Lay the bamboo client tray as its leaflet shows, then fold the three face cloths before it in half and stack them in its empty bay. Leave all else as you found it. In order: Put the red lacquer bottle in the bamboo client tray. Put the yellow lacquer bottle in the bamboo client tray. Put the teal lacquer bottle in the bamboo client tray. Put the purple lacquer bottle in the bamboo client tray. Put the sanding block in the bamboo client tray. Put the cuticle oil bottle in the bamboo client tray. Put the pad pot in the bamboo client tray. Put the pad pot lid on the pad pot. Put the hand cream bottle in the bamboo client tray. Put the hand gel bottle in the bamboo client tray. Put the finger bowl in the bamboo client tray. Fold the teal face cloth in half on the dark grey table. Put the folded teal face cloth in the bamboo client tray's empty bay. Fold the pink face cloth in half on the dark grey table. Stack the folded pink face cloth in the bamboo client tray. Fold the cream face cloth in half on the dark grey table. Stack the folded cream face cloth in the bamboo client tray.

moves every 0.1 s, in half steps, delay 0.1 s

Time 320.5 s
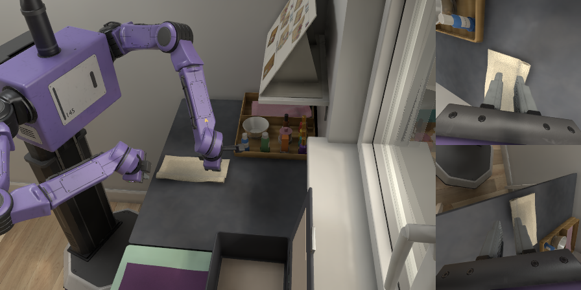C541 R427738490509582556513443581023e359680405 L485750506505589545484546412023e460646541

L501514530461500512500e502446540
L505508530457498510500e500442546
L509502530458498504500e498444546
L513496527460496500500e496450544
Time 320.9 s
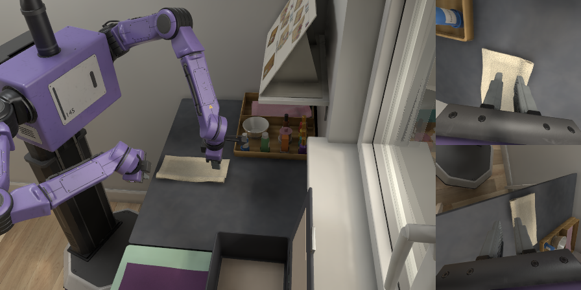C541 R427738490509582556513443581023e359680405 L484753512498597525481524405023e460637547

L515492523466496496500e494460538
L513492517474496495500e495470530
L508494510e497482518
L504498504494498498500e498492508
